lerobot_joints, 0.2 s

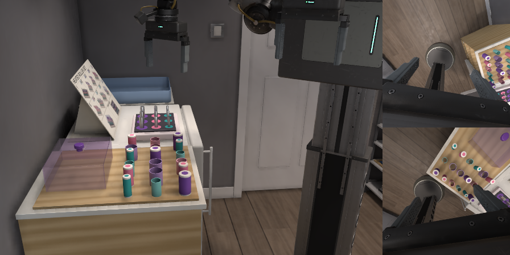R joints -20 135 21 127 -58 27 153, 397 -411 403, 2 -1 -100, -2 -100 1, 110. L joints 146 -5 -125 97 -41 50 -163, 457 -7 479, 0 0 -100, 0 -100 0, 110. Torso joints 892. Base. Camera 1235 196 622, -79 -49 -37, -53 85 0
{"right_j1.pos": -20.2, "right_j2.pos": 134.6, "right_j3.pos": 20.5, "right_j4.pos": 126.9, "right_j5.pos": -58.2, "right_j6.pos": 27.0, "right_j7.pos": 152.7, "right_grip.pos": 100, "left_j1.pos": 145.6, "left_j2.pos": -5.2, "left_j3.pos": -125.5, "left_j4.pos": 97.0, "left_j5.pos": -40.6, "left_j6.pos": 50.3, "left_j7.pos": -162.9, "left_grip.pos": 100, "t1.pos": 892.2, "forward.pos": 0.0, "left.pos": 0.0, "turn_left.pos": 0.0}

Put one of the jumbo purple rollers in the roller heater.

{"right_j1.pos": -16.2, "right_j2.pos": 133.1, "right_j3.pos": 14.2, "right_j4.pos": 127.1, "right_j5.pos": -58.1, "right_j6.pos": 24.9, "right_j7.pos": 150.2, "right_grip.pos": 100, "left_j1.pos": 145.7, "left_j2.pos": -5.2, "left_j3.pos": -125.5, "left_j4.pos": 97.0, "left_j5.pos": -40.6, "left_j6.pos": 50.3, "left_j7.pos": -162.9, "left_grip.pos": 100, "t1.pos": 892.1, "forward.pos": 0.0, "left.pos": 0.0, "turn_left.pos": 0.0}
